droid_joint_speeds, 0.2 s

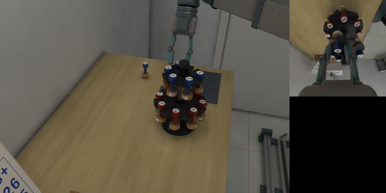R joints 31 93 111 111 22 -105 64, 637 -254 214, 1 42 -91, -100 3 0, 36. Torso joints 715. Base. Camera 526 562 664, 21 -79 -58, -96 -27 1

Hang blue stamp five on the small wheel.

[0.01, 0.02, 0.003, 0.003, 0.00, -0.02, 0.00, 0.62, 0.000, 0.000, 0.000, 0.00]
